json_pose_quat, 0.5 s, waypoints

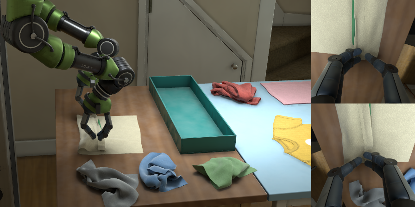R 224 -104 54, -1 5 -100, 100 0 -2, 3, tips 0 -11 144, 12 9 146, -12 10 146. L 215 128 53, 0 -7 -100, -100 -1 0, 7, tips 0 12 146, 12 -12 147, -12 -12 147. Base. Camera 127 -1543 788, 18 90 -39, 98 -18 4
{"right": {"position": [0.224, -0.104, 0.054], "rotation": [0.024, -0.707, -0.706, -0.014], "gripper": 0.003, "thumb": [0.000, -0.011, 0.144], "index": [0.012, 0.009, 0.146], "middle": [-0.012, 0.010, 0.146]}, "left": {"position": [0.215, 0.128, 0.053], "rotation": [0.024, 0.710, -0.703, 0.022], "gripper": 0.007, "thumb": [0.000, 0.012, 0.146], "index": [0.012, -0.012, 0.147], "middle": [-0.012, -0.012, 0.147]}, "base": [0.000, 0.000, 0.000]}

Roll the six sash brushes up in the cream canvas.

{"right": {"position": [0.218, -0.116, 0.044], "rotation": [0.003, -0.708, -0.707, -0.001], "gripper": 0.006, "thumb": [0.000, -0.013, 0.146], "index": [0.012, 0.011, 0.147], "middle": [-0.012, 0.011, 0.147]}, "left": {"position": [0.204, 0.141, 0.044], "rotation": [-0.003, 0.710, -0.704, 0.007], "middle": [-0.012, -0.011, 0.147]}}
